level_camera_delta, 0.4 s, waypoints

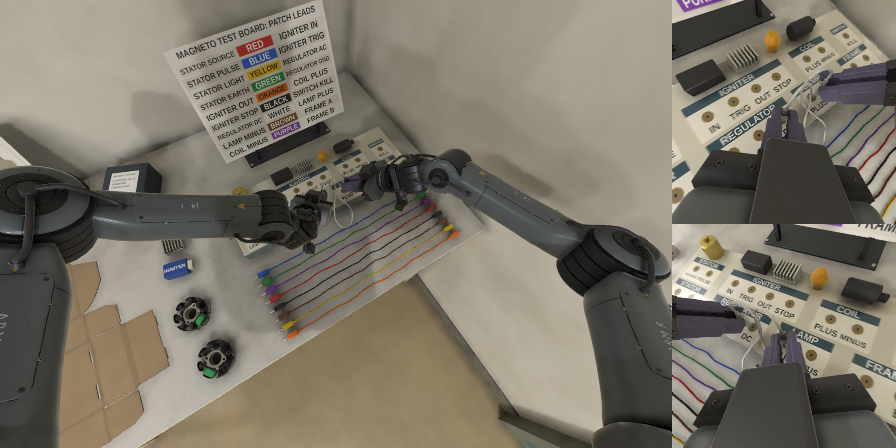R 35 651 406, -68 67 31, 41 0 91, 11. L -42 653 362, 18 67 72, 97 0 -25, 11. Base. Head -3 66. Camera 735, 0 92 40, 100 0 0

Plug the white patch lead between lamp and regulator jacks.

R500509500500500500489 L500507500500500500489 E499500
